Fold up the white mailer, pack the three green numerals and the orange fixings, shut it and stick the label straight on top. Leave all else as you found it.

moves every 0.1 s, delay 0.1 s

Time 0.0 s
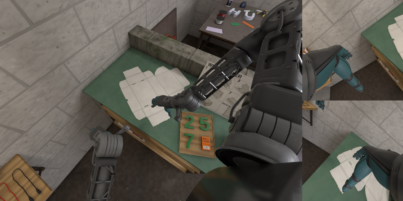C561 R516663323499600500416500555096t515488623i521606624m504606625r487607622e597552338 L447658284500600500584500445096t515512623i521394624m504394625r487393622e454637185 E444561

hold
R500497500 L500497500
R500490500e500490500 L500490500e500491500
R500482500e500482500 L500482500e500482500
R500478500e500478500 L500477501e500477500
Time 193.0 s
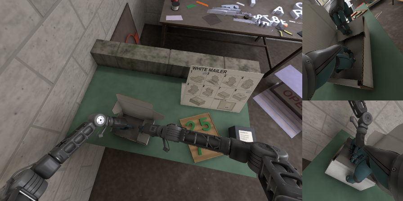C565 R490700290480598507409478534050t515514624i524577625m506581626r490541566e603625252 L451714302500600500402500483000t533422595i529390621m505460564r490462559e392626230 E495566

R505500499501500502500t500508499r500500498 Li498511504
R504501498501500502500i499498500m500496499
R504501498501500502500t500507499i499496500m500496500r500500498
R505501497501500502500r500500498
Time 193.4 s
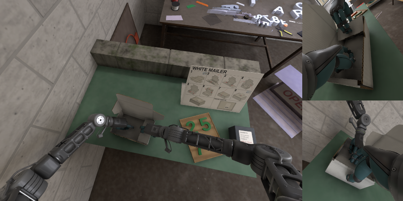C565 R492700290477597509410475534044t516518624i523576625m506578625r490541564e605625250 L451714302500600500402500483000t533422595i529390621m505460564r490462559e392626230 E495566

R505500498501500502500t500506500i500496500m500496500
R504501498501500502500i500496499
R504501497501500502500t500505499i500495499m500496499
R505502497500500502500t499505499m500495499
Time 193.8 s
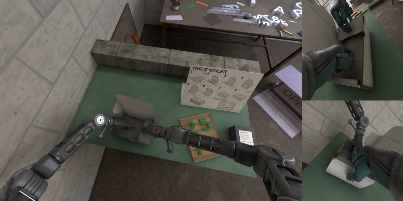C565 R493699290474596511410472534039t516521624i524574625m506576625r490541563e606625249 L451714302500600500402500483000t533422595i529390621m505460564r490462559e392626230 E495566

R506502497500500502500i500496500 Li497512503
R506502497500500502500
R506502497501500502500t500503500i499495500
R506503497
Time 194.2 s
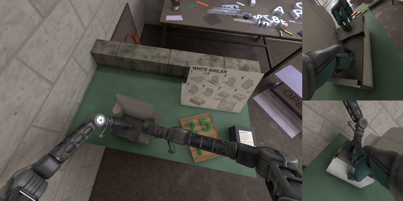C565 R494699289469594512412467533036t515524624i524574626m506576625r490541563e608624248 L451714302500600500402500483000t533422595i529390621m505460564r490462559e392626230 E495566

R507504497500500501500
Rt501502499i500496499
hold
Rt500501500 Li498513504
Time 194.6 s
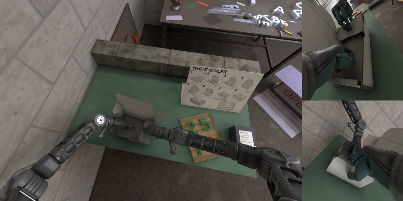C565 R494699289467594512412465533035t515526624i524575625m507577625r490541563e609624247 L451714302500600500402500483000t533422595i529390621m505460564r490462559e392626230 E495566

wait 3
Li497513505
hold
hold
Li497512504
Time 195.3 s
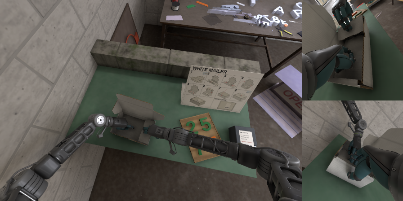C565 R494699289467594512412465533034t515526624i524575625m507577625r490541563e609624247 L451714302500600500402500483000t533422595i529390621m505460564r490462559e392626230 E495566

hold
hold
Li498511503
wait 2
R504504498 Li497513503
R504505498
R503506498
R503507498 Li497514504
R503508498
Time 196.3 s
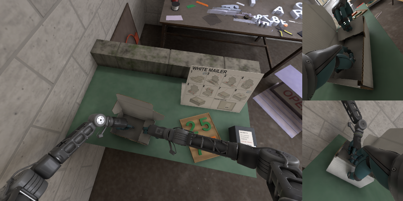C565 R494700289467594512412465533034t515526624i524574625m507576625r490541563e608624247 L451714302500600500402500483000t533422595i529390621m505460564r490462559e392626230 E495566

R503508498 Li497514504
hold
hold
Li497515504
hold
Li497515505
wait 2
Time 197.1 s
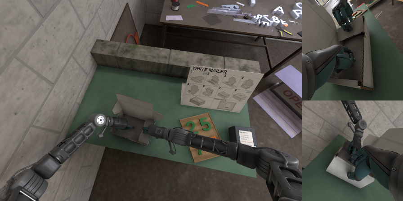C565 R494700289467593513413464533034t515526624i524574625m507575624r490541563e608624247 L451714302500600500402500483000t533422595i529391622m505460564r490462559e392626230 E495566

R501504498 Li497514504
R497502499499500497500
R495503500498500495500 Li497513504
R495504500498500494500t500504499i500496500m500497500
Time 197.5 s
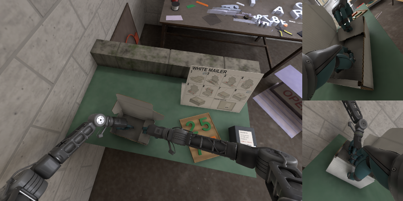C565 R493700289470595512411468533033t515525624i524572625m506573625r490541563e607625248 L451714302501600500402501483000t533422595i528391622m505460564r490462559e392626230 E495566

R495504500497500494500r500500499
R496505500497500494500m500498500r500501498 L498513494i498512503
R497506500497500492500t501503500i500497500m500498500r500501498
R497506500497500492500t501503500r500501498
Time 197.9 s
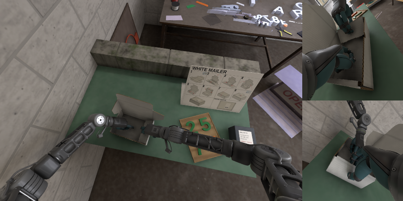C565 R492702290479597508409477534030t515526623i524570625m506571625r490541561e603625251 L451714302501600500402501483000t533422595i528391622m505460564r490462559e392626230 E495566

R498504500498500495500t501501500i500499500
Rt501501500i500501500m500501500
R500502498500500499500t500501500i500502500r500499501
Rr500499502 Li498511503
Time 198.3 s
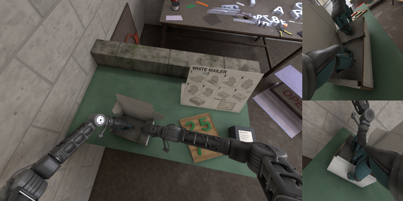C565 R491702290484598506408482535032t515524624i524570625m506571625r490542560e602625253 L451714302500600500402500483000t533422595i529391622m505460564r490462559e392626230 E495566

Rt501500500r500499502
Rt501500500r500500502
R500501499500500501500t501504499i500499500m500499500r500500502
R501499499501500503500t502518496i499493499m500493499r500500501
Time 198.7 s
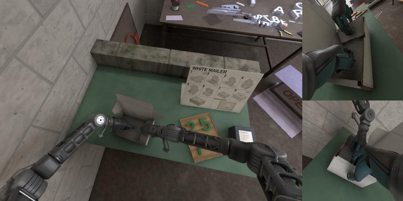C565 R491702290483598506408482535034t515523624i524571625m506571625r490541563e602626252 L451714302500600500402500483000t533422595i529390621m505460564r490462559e392626230 E495566

R502497498502500505500t502519495m500493498r500500499
R502497498502500506500t502519495i499492498m500493498r500500498
R501497498502500506500t502519494i499493498m499494498
R501497498502500505500t502519495i500493499m499494499r500500498
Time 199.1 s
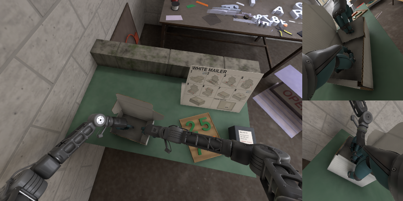C565 R492702290477597509409475534021t515529623i523565624m506565623r490541561e604625250 L451714302500600500402500482000t533422595i529391621m505460564r490462559e392626230 E495566

R502496498502500505500t502520494m500494499
R502496498501500505500t502520493i500493498m500494498r500501499
R502497498501500504500t502521492i499490497m500491497 Li498511504
R502498498501500503500t502521492i498489497m500490496
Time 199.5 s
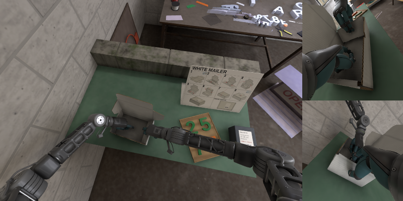C565 R493702289471595511411469534016t515533623i524563625m506564624r490542560e606625248 L451714302500600500402500482000t533422595i529390621m505460564r490462559e392626230 E495566

R502498498t503522492m500489496r500500499 Li498511504
R502498498500500501500t503524491i498489497m499489496
Rt503525490i499487496m499488495 Li498511504
Rt503526489i499486495m499486494
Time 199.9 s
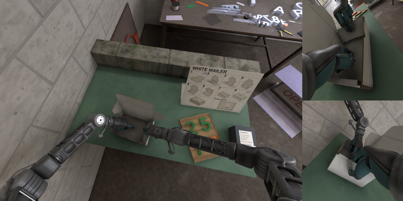C565 R494702289470595511412468534014t515534623i523563625m506563625r490542559e607625248 L451714302500600500402500483000t533422595i529390622m505460564r490462559e392626230 E495566

Rt504527488i498485495
Rt504529488m499485494r500501499 Li498512503
Rt504530487i497485495
Rt504531486i498484494m499484493 Li499511503
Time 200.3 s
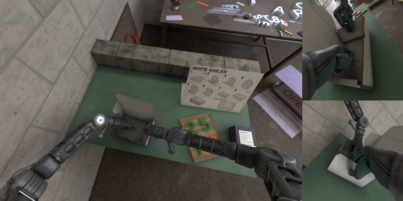C565 R494702289470595511412468534013t515535623i523562625m506563625r490542558e607625248 L451714302500600500402500483000t533422595i529390622m505460564r490462559e392626230 E495566

hold
Rt505532484i498483493r500500499
R502499499t505533483i497482493m500483491
R502502499
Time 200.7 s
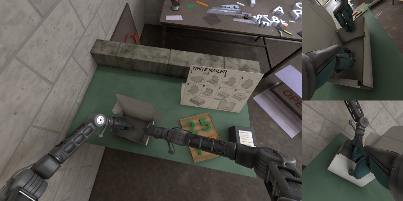C565 R494702289470595511412468534012t515535623i524562625m506563625r490543557e607625248 L451714302500600500402500482000t533422595i529390621m505460564r490462559e392626230 E495566

R501505499t505532484i497483493r500500499 Li498511503
R501507498t504530486i497484494m498484493
R501509498t503529487
R501512498t503528487m498485493r500501499 Li498510503
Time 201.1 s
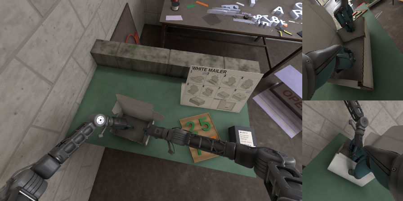C565 R494702289469594512412467534011t516536623i524562625m507562625r490543556e606625248 L451714302500600500402500482000t533422595i529391621m505460564r490462559e392626230 E495566

R501514498t503527488i497485494
R501516498m498486494 Li498509503
R500516498
R499516499t503524490
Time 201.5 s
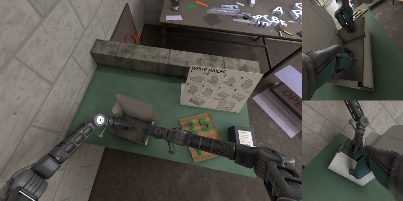C565 R494703289469594512412467533008t515538622i524561625m506561624r490544556e606625248 L451714302501600500402501482000t533422595i529391622m505460564r490462559e391626230 E495566

R499517499
Li498508503
L497512494
Li498507502
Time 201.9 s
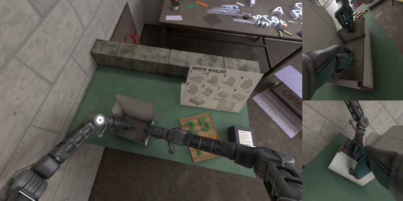C565 R494703289469594512412467533008t515538622i524560624m506561624r490544556e606625248 L451714302501600500402501483000t533422595i529391622m505460564r490462559e391626230 E495566

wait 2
R499518499t502518493i498489496m500490496
R499520499t502515495i498491497m500492497
Rt501512497i499492498m499494498
R499521498498500498500t501510497i499494498m499495498
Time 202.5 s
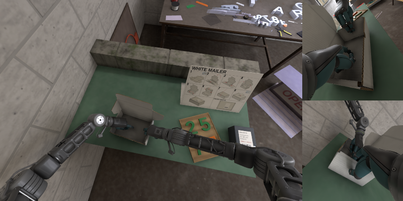C565 R494703289469594512412466533008t516537622i524560624m507561624r490544556e606625248 L451714302501600500402500483000t533422595i528391621m505460564r490462559e391626230 E495566

R499521498497500496500t501509498i499495499 Li499507503
R500521498i499497499m500498499
R500522498496501496500t500509498 Li499507503
R501521498496501496500
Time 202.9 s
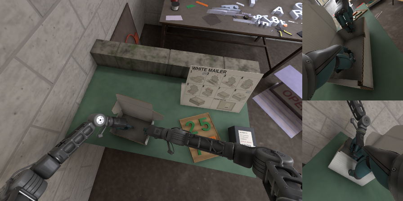C565 R494704289472595513411469532007t515534623i523556624m506557623r490544555e605626248 L451714302500600500402500483000t533422595i529390621m505460564r490462559e391626230 E495566

R501520497496501496500t501510498m500501500
R501521497495500497500t501509498i500501500
R502522497495500497500 Li498507502
R503523497
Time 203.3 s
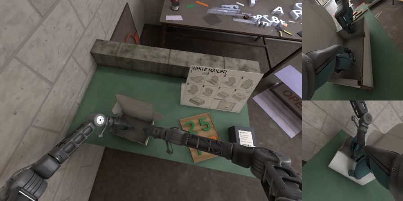C565 R493705290476596512409473533009t516533623i523556623m506558623r490543554e604626249 L451714302500600500402500482000t533422595i529390622m505460564r490462559e391626230 E495566

Li498507502
R500500499500500500500
hold
Ri500499500
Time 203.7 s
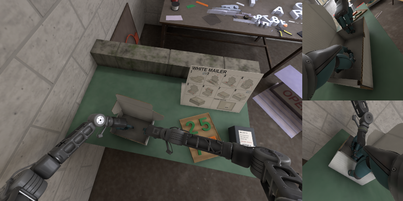C565 R494704290478596514409474532009t516534624i523557624m506558623r490544555e605627247 L451714302500600500402500482000t533422595i528389621m505460564r490462559e391626230 E495566

Rm500499500 Li499509503
hold
hold
R498501500t500506498i500502500m500502501r500499502
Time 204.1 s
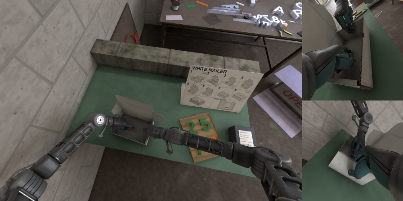C565 R494704290477596512409474533008t516534624i523557624m506558623r490544555e605626248 L451714302500600500402500482000t533422595i528390621m505460564r490462559e391625230 E495566

R498500500t500496500i501510502m500509502r500498506 Li499509503
R498499500t500487501i501516502m500516502r500499507 L499513495
R500499500t500486500i501515501m500514501r500498507
R502497499t500488500i500509500r500499505 Li499510504
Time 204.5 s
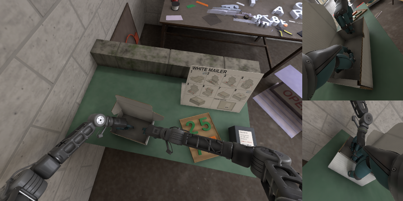C565 R493703290476596512409473532029t515525624i524569626m506570625r490542562e604626249 L451714302500600500402500482000t533422595i529389621m505460564r490462559e392626230 E495566

R503493499t500495500r500499503
R504482497499502499500
R507471495499504499500t500501500
R512468490498507499500 Li498510503
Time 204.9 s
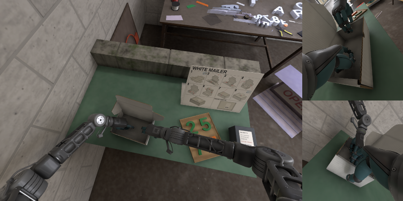C565 R494698290477597512410474534042t515518624i524575625m506575625r490540566e608625247 L451714302500600500402500482000t533422595i529389621m505460564r490462559e392626230 E495566

R517473487497511499500
R521478484497514498500
R524482483497516497500 Li498510503
R525483483497517497500
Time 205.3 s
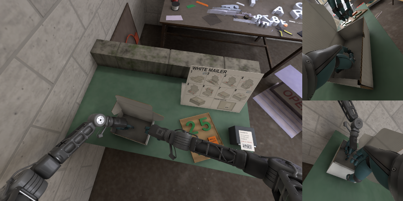C565 R501687285481597512416477550042t515518624i524575625m506575625r490540566e615625233 L451714302500600500402500482000t533422595i529389621m505460564r490462559e392626230 E495566

R525484483496517497500 L499513494i498511504
R518488487497512498500
R509495494499506499500
hold
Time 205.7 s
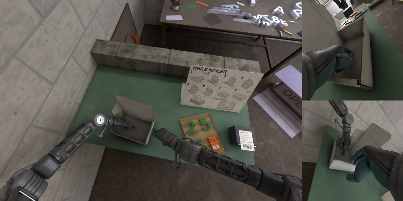C565 R510681279486598511427482566042t515518624i524575625m506575625r490540566e618623224 L451714302500600500402500482000t533422595i529389621m505460564r490462559e392626230 E495566

hold
Li498511503
hold
R501501498
R500501498 Li498512504
R500501498
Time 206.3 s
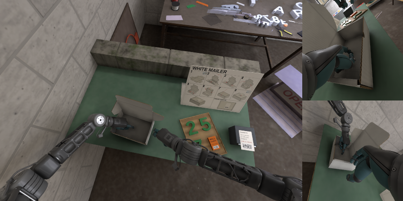C565 R510681279486598511428483567042t515518624i524575625m506575625r490540566e618624224 L451714302500600500402500482000t533422595i529389621m505460564r490462559e392626230 E495566

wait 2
Rt501501500i500501500
Rt519507500i501515500m500508502r500499503 Li498513504
Rt544530491i502535494m500524504r500502523
Rt550551475i502551483m499556493r496535551
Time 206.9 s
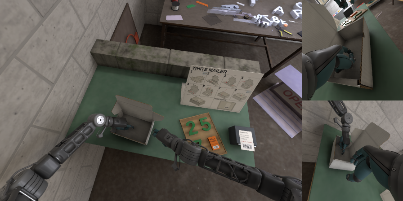C565 R510681279486598511428483567043t521520624i524580626m506577626r490540567e618624224 L451714302500600500402500482000t533422595i529389621m505460564r490462559e392626230 E495566

Rt529563460i501545478m499560482r493588538
Rt493559458m498541480r493595506
Rt485536474i500510492m499517488r498561483
Rt495511490i501506494m499509491r500520486
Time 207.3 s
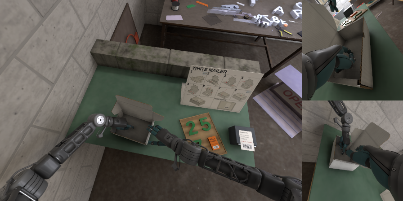C565 R510681279486598511428483567030t564596580i526637604m505644611r482630610e618624224 L451714302500600500402500482000t533422595i529389621m505460564r490462559e392626230 E495566

Rt499499502i501499501m500491506r500504496 Li497514504
Rt495491512i502491508m500438519r502467517
Rt485485516i502477517m501398490r505415506
Rt475481514i502475516m501414447r507404463
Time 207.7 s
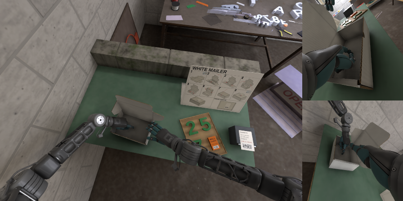C565 R510681279486598511428483567009t558595584i528633608m504604626r484617616e618624224 L451714302501600500402500483000t533422595i529390621m505460564r490462559e392626230 E495566

Rt476488507r505441438
hold
Rt493492496i500497501m500500493
Rt502493498m500501495r500501496
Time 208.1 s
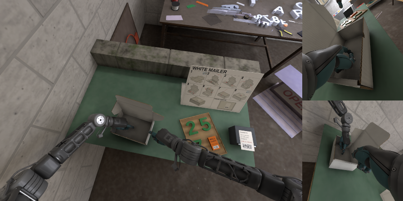C565 R510681279486598511428483567000t531584595i529611621m505540569r490537560e618624224 L451714302501600500402501483000t533422595i529390621m505460564r490462559e392626230 E495566

R505501499500502500500t501497499
R517501500503507502500t500498500
R529501500505512503500
R534501501505515504500
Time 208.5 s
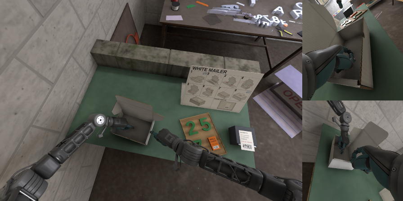C565 R514681280486598514433480571000t533579594i529610621m505541564r490538558e621622217 L451714302501600500402501483000t533422595i529390621m505460564r490462559e392626230 E495566

R532502505506515504500
R528503510507515503500
R524504514507516503500e493503472
R519504520507516503500e486509476
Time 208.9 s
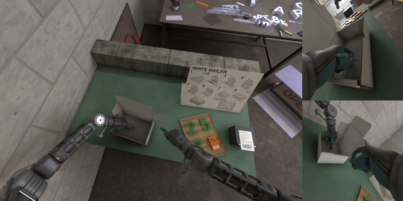C565 R527682283485595526451470582000t533578594i529610621m505541564r490538558e622620204 L451714302501600500402501483000t533422595i528390621m505460564r490462559e392626230 E495566

R514505526507515503500e478517479
R506507531507515503500e468525483 Li498513503
R495506531507513502500
R474504521504508501500
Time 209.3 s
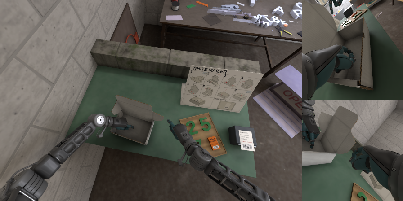C565 R531684293487592536469461587000t533578594i529610621m505541564r490538558e614626198 L451714302501600500402501483000t533422595i528390621m505460564r490462559e392626230 E495566

R462502505 Li498514504
R471501488 Li498513504
R486500476i501500500
R489500471500498500500e498496484 Li500512504
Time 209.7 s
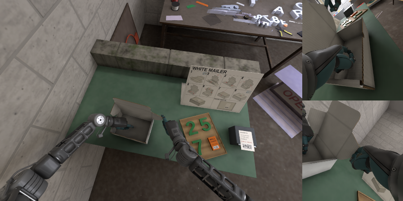C565 R521685298489591541476458587000t533578594i527609621m505541564r490538558e600635197 L451714302500600500402500482000t533422595i527392621m505460564r490462559e392626230 E495566

R486501474500497500500
R484502479500496499500i502501500 Li501513504
R482503483500495500500 Li501512504
R479503489500494500500i502500500
